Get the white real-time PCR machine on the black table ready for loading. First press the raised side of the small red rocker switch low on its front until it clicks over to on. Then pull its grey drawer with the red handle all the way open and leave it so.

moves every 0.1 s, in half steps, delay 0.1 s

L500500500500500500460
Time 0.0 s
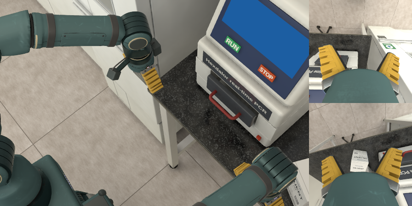C565 R545745306500600500444500583087e477676260 L477742388500600500444500583087e399670366

L505504497503502500460
L513512491509508499460
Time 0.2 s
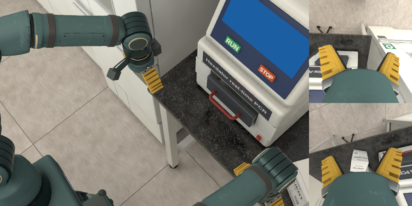C565 R545745306500600500444500583087e477676260 L477743388500600500444500583087e399670366

L528524480515514497500
L540536474522520497500
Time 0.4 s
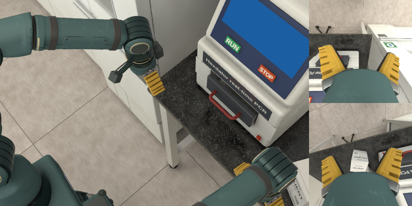C565 R545745307500600500444500583087e477676260 L479744387501600504447497585084e400670366

L548542468528524498460
L552544466529526496460
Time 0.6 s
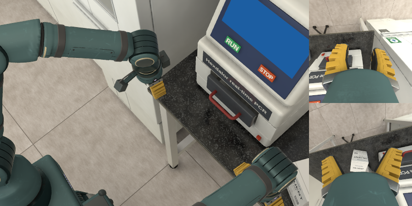C565 R545745307500600500444500583087e477676260 L483748384503599513454490588049e403670364

L549544465528526495460
L550544467528526495460
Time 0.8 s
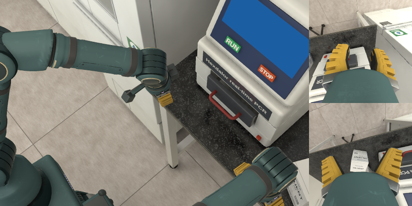C565 R545745307500600500444500583087e477676260 L489753380506597523463481591049e408671361

L550542467529526496460
L550542467529526496463
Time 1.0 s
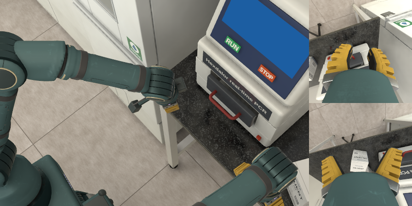C565 R545745306500600500444500583087e477676260 L494758377510594532471472591026e413672358

L550542467528526495500
L551542469528526495500
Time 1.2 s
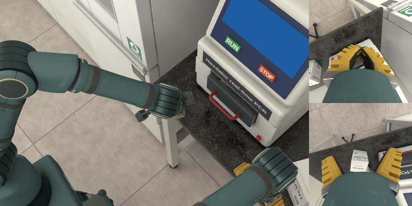C565 R545745306500600500444500583087e477676260 L500762373514590541479462590000e419674353

L551544469529526496500
L551542469529526496500
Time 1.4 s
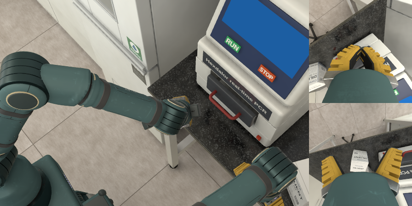C565 R545745307500600500444500583087e477676260 L505767370520585549487453587000e425676348

L552542470528526495500
L554542469528526495500
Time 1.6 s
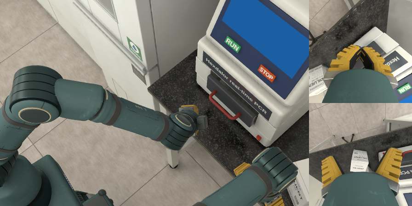C565 R545745306500600500444500583087e477676260 L511772366526579555495444583000e431679342

L552542470528524495500
L554544472529526496500
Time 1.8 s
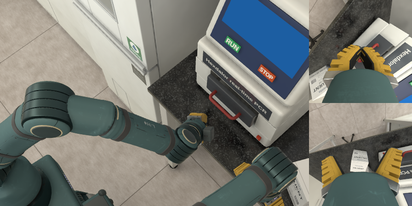C565 R545745307500600500444500583087e477676260 L516776363533573560502436577000e436683335

L556544472529526496500
L556542475528526495500
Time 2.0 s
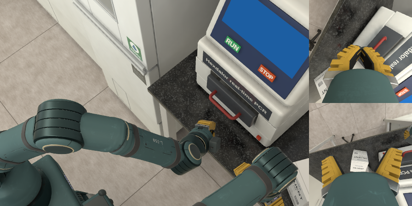C565 R545745306500600500444500583087e477676260 L522781360540566564508428569000e442688328

L557540477528526495500
L558542478529528496500
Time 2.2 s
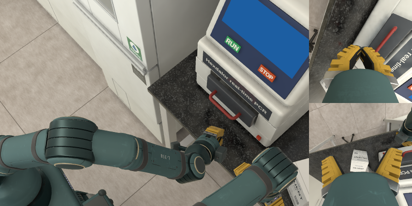C565 R545745306500600500444500583087e477676260 L528785357547558566513421560000e446694322

L561542482529526496500
L561540486528526495500
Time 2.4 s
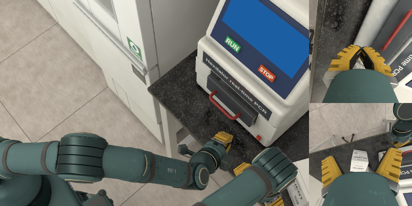C565 R545745306500600500444500583087e477676260 L535790355554551567518415550000e451701316

L563536495528526495500
L566536500528526495500
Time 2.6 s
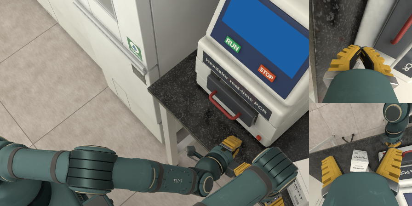C565 R545745306500600500444500583087e477676260 L541794353561543566520410539000e454709312

L562528512527522496500
L553516523519518496500
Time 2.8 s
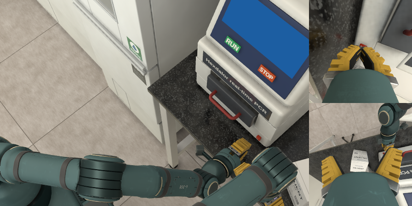C565 R545745306500600500444500583087e477676260 L548798353568535564522407528000e458717310

L538506527512512496500
L526502523
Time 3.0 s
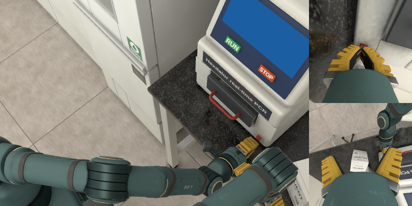C565 R545745306500600500444500583087e477676260 L554799356572530562522405520000e460723311

L516498516
L514498512
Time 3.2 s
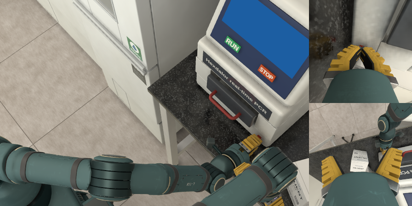C565 R545745306500600500444500583087e477676260 L556799358573529562522404519000e462726312

L511502512
hold
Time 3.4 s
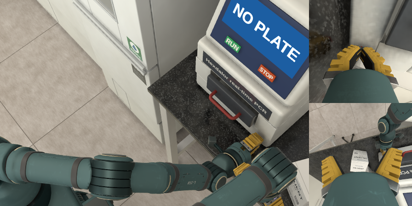C565 R545745306500600500444500583087e477676260 L556799358573529562522404519000e462726313

hold
L497500502
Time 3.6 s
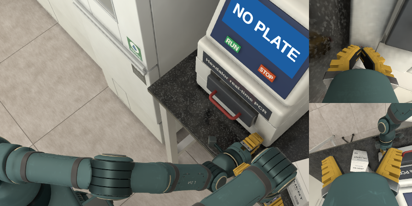C565 R545745306500600500444500583087e477676260 L557799358573529562522404519000e462727313

L484490494498500501529
L460472489500500500500
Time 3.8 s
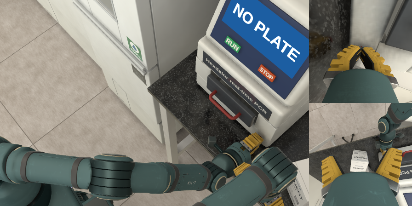C565 R545745307500600500444500583087e477676260 L556799358573529562522404519000e462726313

L436456486503500498500
L421448499505500497500
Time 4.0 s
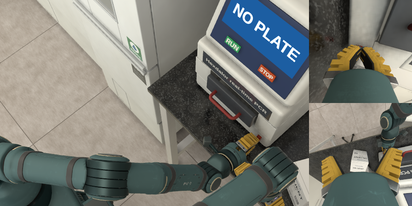C565 R545745307500600500444500583087e477676260 L551795357573528562522404518000e460722312

L416446520504500495500
L418446541504498495500e462428505
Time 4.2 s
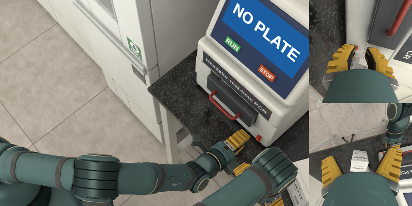C565 R545745306500600500444500583087e477676260 L542790357574526562520404517030e456714309

L422450555504498495500e468438518
L440458567504498495500e478452535
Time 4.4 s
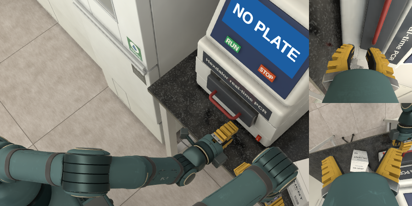C565 R545745307500600500444500583087e477676260 L534784362574524563519403516031e452706310

L464472574e492472545
L497488566503500498500e505496538
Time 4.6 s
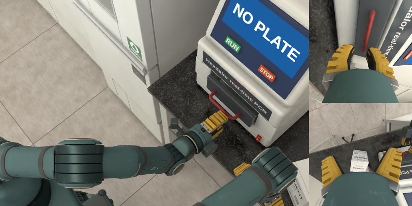C565 R545745306500600500444500583087e477676260 L528780369574522563517402515031e450701314

L521500547502500499469e515514528
L526506530
